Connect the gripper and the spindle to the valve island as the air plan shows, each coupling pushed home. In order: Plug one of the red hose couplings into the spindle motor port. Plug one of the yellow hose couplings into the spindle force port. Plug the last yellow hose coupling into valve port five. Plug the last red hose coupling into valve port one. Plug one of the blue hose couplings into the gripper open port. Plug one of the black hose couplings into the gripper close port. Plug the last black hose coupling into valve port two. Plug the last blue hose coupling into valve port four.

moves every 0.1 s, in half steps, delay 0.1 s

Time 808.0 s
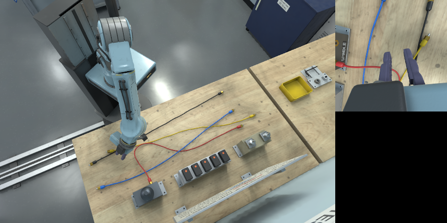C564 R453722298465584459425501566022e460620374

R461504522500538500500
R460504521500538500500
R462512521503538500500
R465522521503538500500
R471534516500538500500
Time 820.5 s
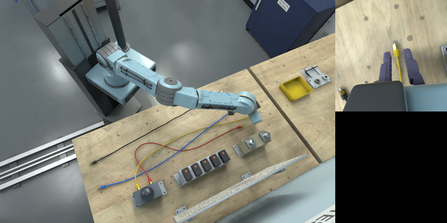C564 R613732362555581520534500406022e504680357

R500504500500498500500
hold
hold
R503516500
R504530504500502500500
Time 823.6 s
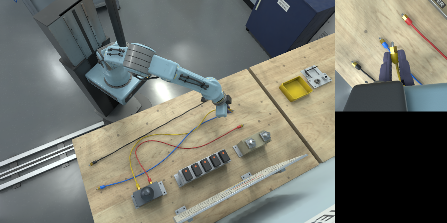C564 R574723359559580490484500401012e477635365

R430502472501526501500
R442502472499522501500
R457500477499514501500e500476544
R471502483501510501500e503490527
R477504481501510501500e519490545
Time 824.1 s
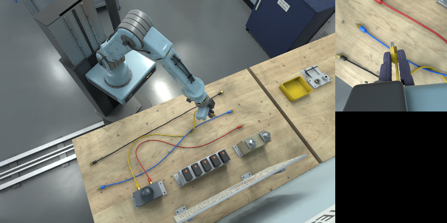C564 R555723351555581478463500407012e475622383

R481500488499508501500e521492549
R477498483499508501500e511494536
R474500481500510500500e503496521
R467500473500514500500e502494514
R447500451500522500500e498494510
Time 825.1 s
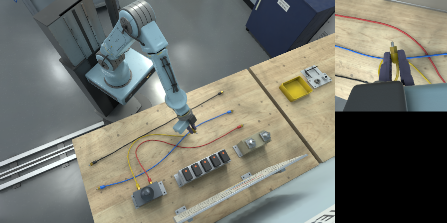C564 R532723329545581462435500424012e476620390

R443500414499530501500e478508455
R453502413500530500500
R470500414500530500500
R489498426500528500500
R501498448499522499500
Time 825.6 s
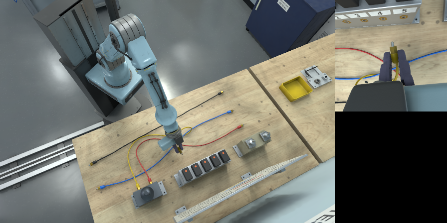C564 R518723305532581450416500446012e468623375

R505500470499514499500
R505500487500506500500
hold
hold
hold
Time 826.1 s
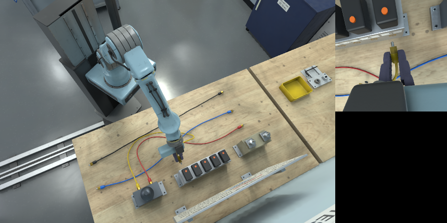C564 R518723297526581447410500456012e467626369

hold
R500512500
R501526499497500500500
R504536496
R506534495
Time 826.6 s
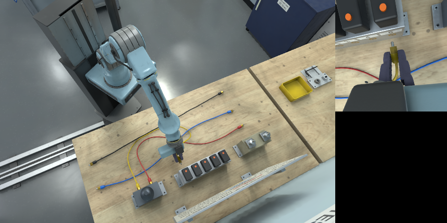C564 R518727297526580446410500456012e475628372

R503524489
R503514489
R505506490
R506502489
R506500486
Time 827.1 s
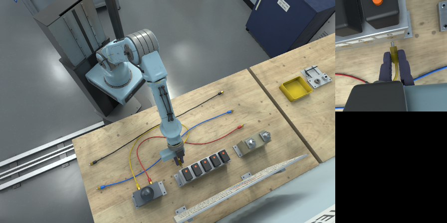C564 R519731295526580446410500456012e480632371

R506500486
R509500486
R508500485
R508500485499500499500
R509500483
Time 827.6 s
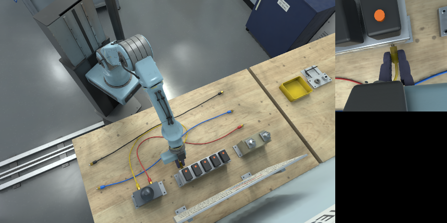C564 R521731292526580446410500457012e475633366

hold
hold
R503500494
R500498500499498499514
R499498501499500499511
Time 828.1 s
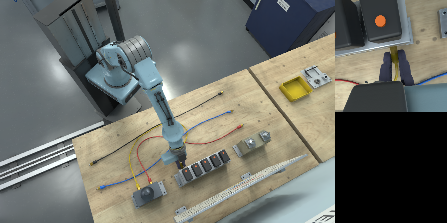C564 R521731291526580446410500457012e475633366

hold
hold
hold
hold
hold
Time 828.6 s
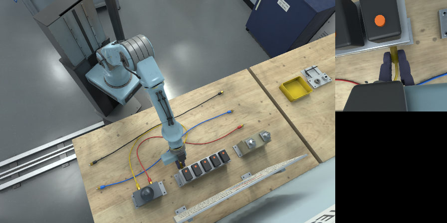C564 R521731291526580446410500457015e476633367

hold
R500498500
R498490504500496500500
R498480513500492500500
R506468527500482500500
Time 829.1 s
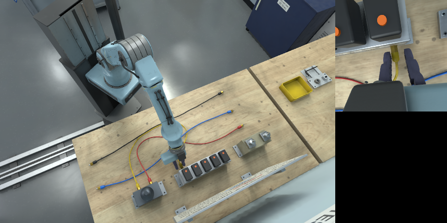C564 R521730292527580446411500455023e475632367

R517462539501472501500
R529460546500466503500
R544466554500462500520
R561480558500460500500
R565494549500462500500
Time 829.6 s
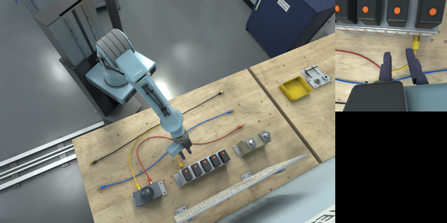C564 R529720305541580456428499431031e460626364

R569502548500462500500
R569504548500464500500
R567504547501464499500
R570504547501462499500e494548446
R569504548500462500500e502552449
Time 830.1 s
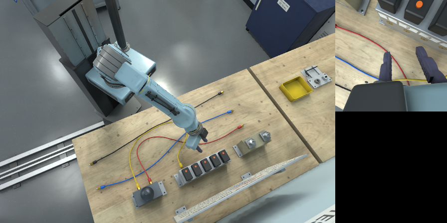C564 R550721319554580476460499408043e457636352

R567504549500464500500
R567504549501464501500
R567504547501462501500
R569506548500462500500
R567506549500462500500
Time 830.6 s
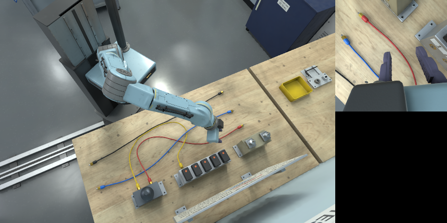C564 R569722333558581496495499400043e463651342

R567504549500464500500
R565506547500464500500
R560514545500464500500
R555524542500462500500
R547536536500462500500
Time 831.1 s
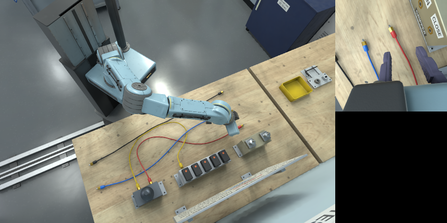C564 R584724345556581515526500404043e475664340

R533542527500464500500e543570499
R516536515500470500500e527558497
R505528506500478500500
R501514504500488500500
hold
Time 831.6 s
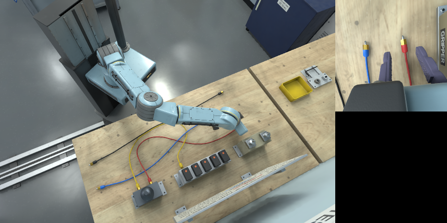C564 R591733350549581531553500415043e485680340

hold
hold
R506516500500502500495
R513530502500504500500
R514536503500504500500
R510532502500504500500
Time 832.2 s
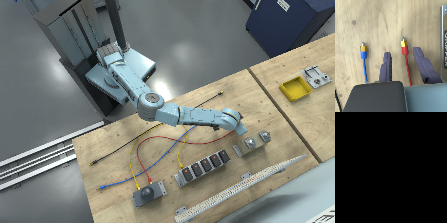C564 R592737350550581530552500414038e486682341

R506524500
R503514500
R500504500
hold
R500500500500500500462
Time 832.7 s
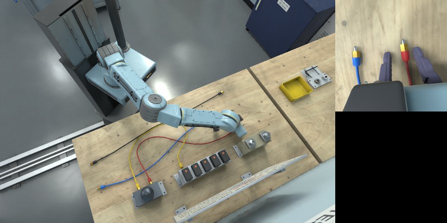C564 R594742350550581529550500413038e488685341

hold
hold
hold
hold
hold
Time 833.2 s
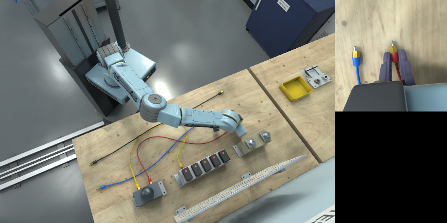C564 R594742350550581529550500413013e488685341

R500498500
R497488503500504500500
R494476508500508500500
R487458512499518499500
R480446516500528500500
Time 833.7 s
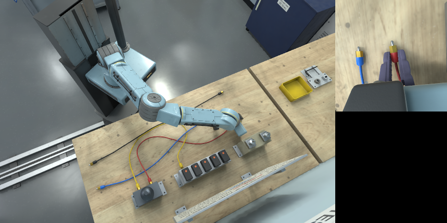C564 R593739351551581528547500412012e487682341

R468438521500534500500e464410511
R460442521500536500500
R451452521500536500500
R447466519500536500500
R447484516501536501500
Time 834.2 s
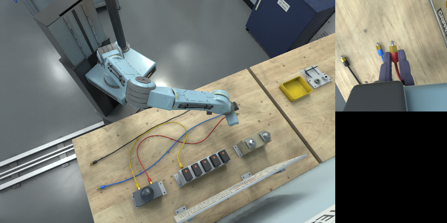C564 R583725356558581510517499402012e477657346

R449496512501536501500
R452500507501536501500
R455500498500536500500
R459500488500536500500
R463498480501538501500e510458567
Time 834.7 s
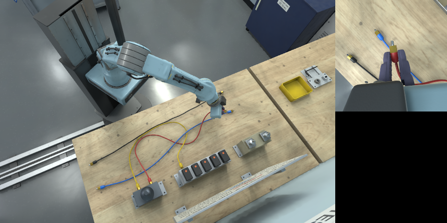C564 R569723358557581490483500401012e475633365

R467500468501538501500e511472553
R471500459500538500500e510482540
R474500451499538501500e509492524
R478502444499536501500
R481502438500536500500
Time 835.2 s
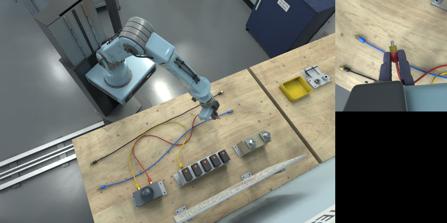C564 R560723347549581469447500415012e477626378

R483500434500538500500
R486500429500538500500
R492500426500538500500
R500500426500536500500
R507500428500534500500
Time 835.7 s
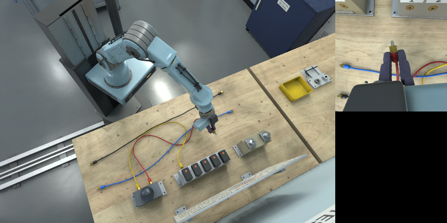C564 R556723330537581455423500437012e480629376

R511500441500530500500
R510500461500522500500
R506500483499510501500
hold
hold
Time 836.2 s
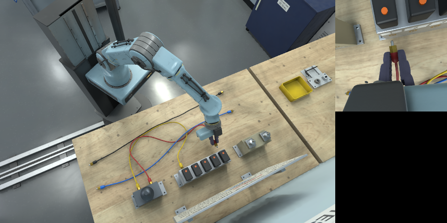C564 R559723317525582448410500456012e485636371

hold
R500514500499500499500
R501526499497500497500
R503534497496500498500
R502532493496500498500
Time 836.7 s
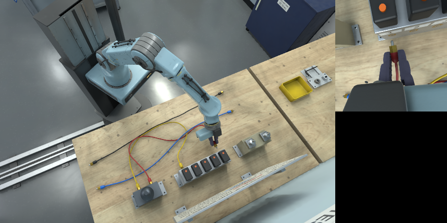C564 R559726317526581447410500456012e486637372

R503524492
R505516490e506514489
R503508489e502510487
R505502487e500508489
R506500489e500508492
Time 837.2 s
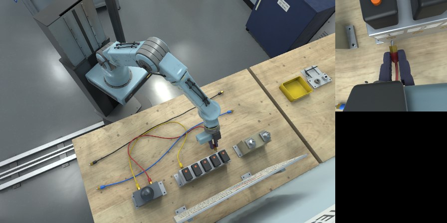C564 R560731314526579445410500456012e489640371

R508500488e500508492
R508500485e502510490
R508500482499500499500e502510490
R508500482
R508500482
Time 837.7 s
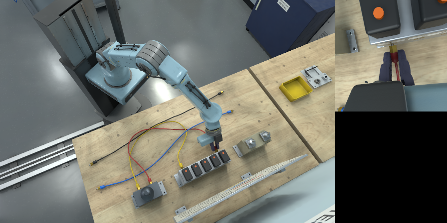C564 R561731312526580446410500457012e490642368

hold
hold
R502500493
R500500500497500500514
R500500500497500500510
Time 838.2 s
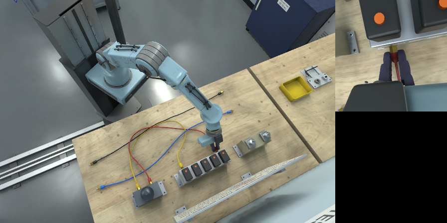C564 R561731311526580446410500457012e489643368

hold
hold
R499498501
R497490506500498500500
R497478514500492500500
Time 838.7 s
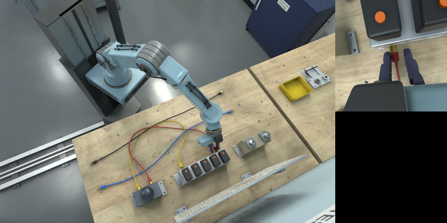C564 R561731312526579445410500457022e490642369

R500466527500482500500
R504460540501472501500
R508460550501466501500
R513466556500464500500
R519482556500464500500
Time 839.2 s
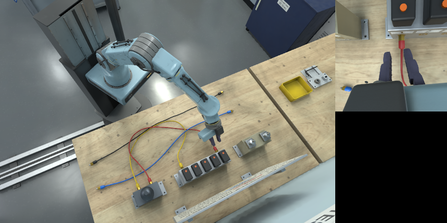C564 R562723320536580451420499440022e483635371

R523494555501464501500
R526502552501464501500
R526504552501464501500
R526504549501464501500
R525504551501464501500
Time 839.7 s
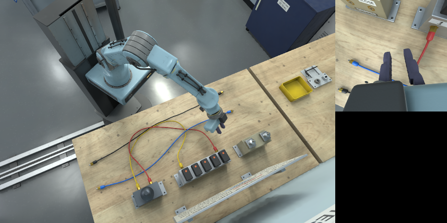C564 R568721335549580467445499416022e479633370

R523504549500464500500
R523504549500466500500
R525506551501466501500
R525504551501464501500e493534457
R523504549500464500500e495538456
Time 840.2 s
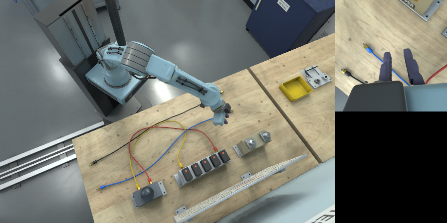C564 R575722349556581485476499403022e477638362

R522506548500466500500e502540463
R522514550501464501500e507544466
R519522545501464501500e511552465
R517534536501464501500
R512542527500464500500
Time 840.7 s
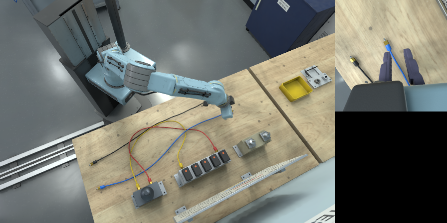C564 R581725362557582505511499401022e478649352

R505536514500472500500
R501528507500480500500
R500516503501488499500
hold
hold
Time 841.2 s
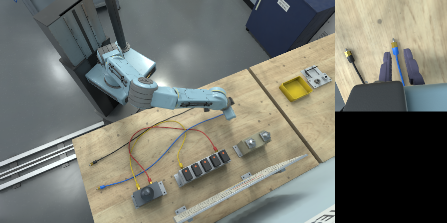C564 R583733367554582519534500406022e480662344

hold
R503516503
R508530506500502503500
R510538507
R505534506
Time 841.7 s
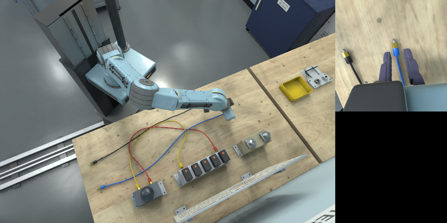C564 R583736367554582519533500406022e482664345

R503524503
R501512501
hold
R499502499
R500500500500500500477
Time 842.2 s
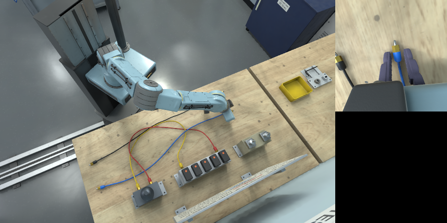C564 R584742368553582519533500406022e484666345

hold
hold
hold
hold
hold
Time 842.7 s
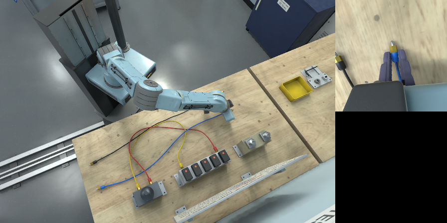C564 R584742368553582519533500406012e484666345

hold
R500488500500502500500
R501474499500508500500
R504458496500518500500
R507448493500528500500
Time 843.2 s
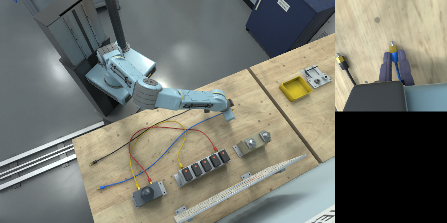C564 R584738368554582516529500404012e484661348

R510440488500532500500e503440541
R515442484500534500500e504446543
R519454480500536500500e512456546
R521466481499536501500e519466547
R519484480499536501500
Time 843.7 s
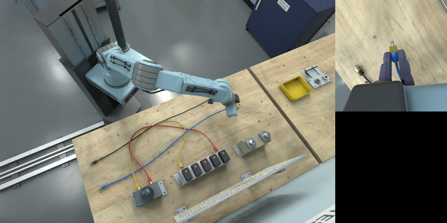C564 R588724364557582499497500400012e486647360

R519494480500536500500
R521500481499536499500
R519500480499534499500
R519498480500534500500
R518500478499536501500
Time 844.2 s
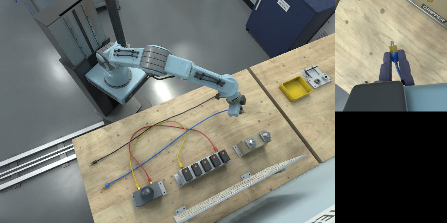C564 R593723358554582481467500406012e493645369

R519502480499536501500
R518500481500536500500
R516500479500536500500
R519500480500536500500
R521502475500536500500
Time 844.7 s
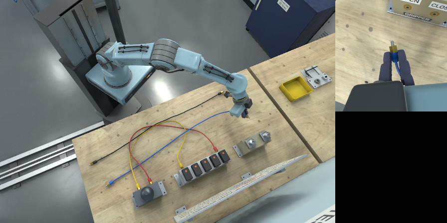C564 R598722352544582464437500422012e501648378

R520502468499534501500
R521500461499536501500
R522500458500536500500
R517500465499528499500
R511500474499520499500
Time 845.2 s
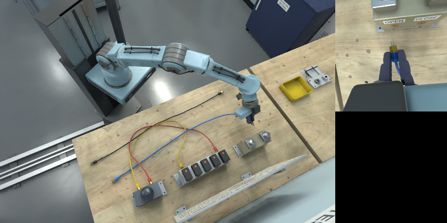C564 R604723343529582452415500448012e512660383

R505500487500512500500
hold
R500500500
hold
hold
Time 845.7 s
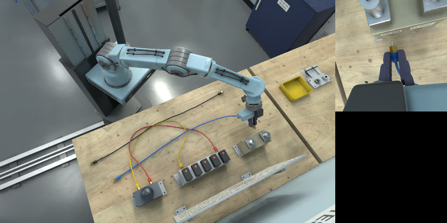C564 R605722340524582449410500457012e515665384

hold
R500514500
R501526499499500499500
R503534494
R503530492e503520489
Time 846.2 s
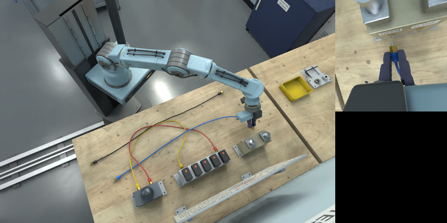C564 R606727339525582448410500457012e516667384

R503524492
R505516490
R505506487497498500500
R505504487
R505500487500500500500
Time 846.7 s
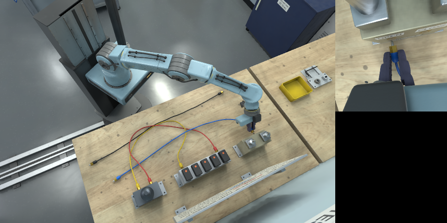C564 R607731337525581448410500456012e517671382

R506500486
R506500483
R506500483
R508500482
R508500482
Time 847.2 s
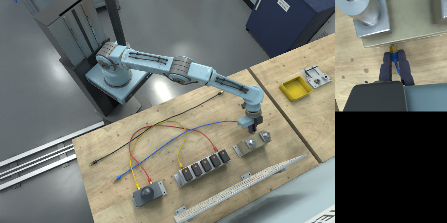C564 R608731334525582449410500456012e518677382

hold
hold
R502500493
R500500500496500498515
R500500500499500499510
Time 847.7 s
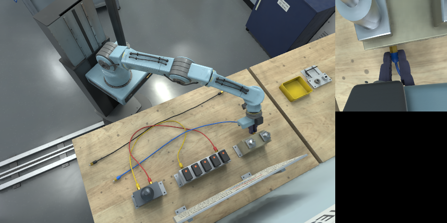C564 R608731334525582448410500456012e518677382

R500500500499500499500
hold
R499498501
R497490506500496500500
R495478513500492500500
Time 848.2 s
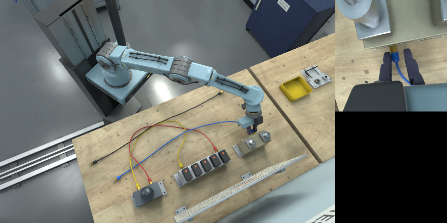C564 R608730335526581448410500456022e517674382

R492466527501482501500
R487460539501472501500
R478458550500466500500
R474468557500464500500
R471482557501462501500
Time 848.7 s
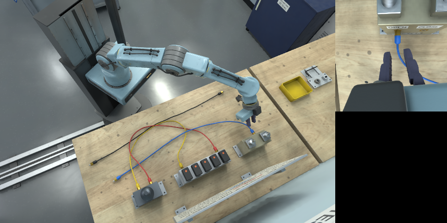C564 R604721344537581455423500437022e510659381

R470494553501462501500e455450481
R470500550500462500500
R470504550500462500500
R470504550501464501500
R468504548501464501500
